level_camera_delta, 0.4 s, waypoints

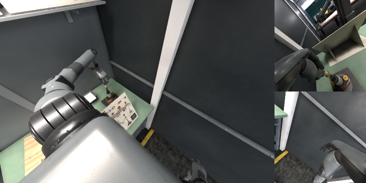R 305 711 -22, -1 100 1, 64 0 76, 96, tips 17 -13 122, 29 106 123, 6 107 125, -18 107 121. L -285 572 546, 4 100 -1, -85 4 52, 0, tips 17 -38 123, 24 -55 125, 6 -55 124, -14 -43 56. Base. Head 40 52. Camera 1655, 0 78 62, 100 0 0

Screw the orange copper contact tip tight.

R500500500501500499500t500500500i500500500m500500500r500500500 L500499500499544501500t500493498i500504498m500503499r500500500 B500500500
